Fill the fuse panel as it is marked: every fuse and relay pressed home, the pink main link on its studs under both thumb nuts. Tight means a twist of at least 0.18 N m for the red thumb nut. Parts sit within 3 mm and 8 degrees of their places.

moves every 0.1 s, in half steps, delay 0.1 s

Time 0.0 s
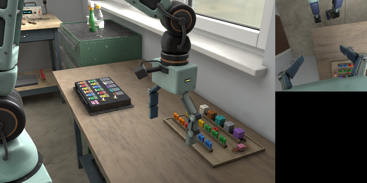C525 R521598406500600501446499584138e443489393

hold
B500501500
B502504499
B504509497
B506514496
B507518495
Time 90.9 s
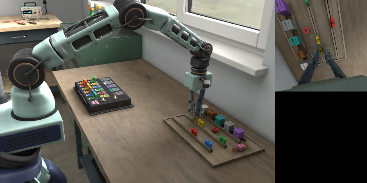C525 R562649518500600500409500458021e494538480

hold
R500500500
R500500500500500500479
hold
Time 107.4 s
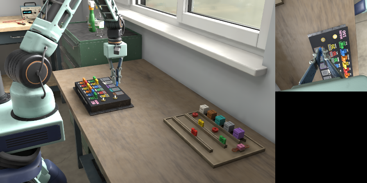C525 R469631575499600498409498459007e452511508

R427502580
R431506575
R439510567
R454520552
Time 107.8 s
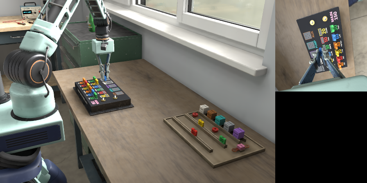C525 R456632590499600499409499459007e447515517

R470530535
R487530516
R497522503
R501514498
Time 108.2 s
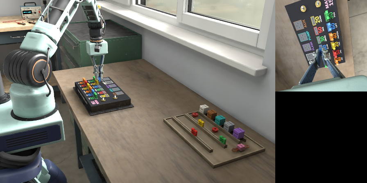C525 R448638598499600499409499459007e444522524

R501508498
R500504500
hold
hold
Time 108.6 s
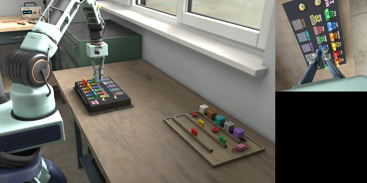C525 R448639598499600499409499459007e445522524

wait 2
R502506501499500502500
R502512501498500504500
R500514500
R500510500
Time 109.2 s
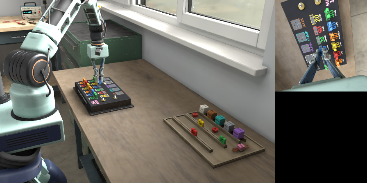C525 R448641598498600498409497459007e445523525

R500510500
R500512500
hold
hold
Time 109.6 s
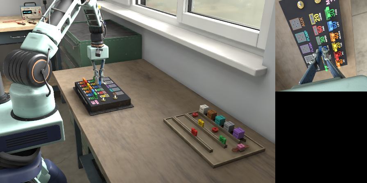C525 R448642598498600499409497459007e446524525

R500520500
R500532500
R500532500
R499534502
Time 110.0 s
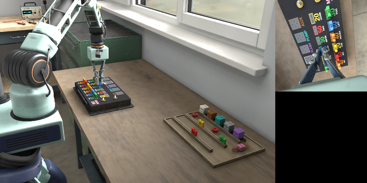C525 R448644598498600499409498459007e446525526

R499528502
R500520500
R500510500
R500500500
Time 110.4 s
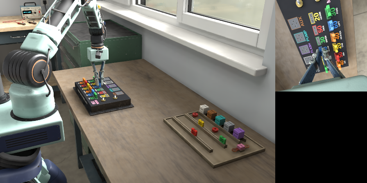C525 R448645598498600499409498459007e446525526

R500498500
hold
hold
R500498500500500500513
hold
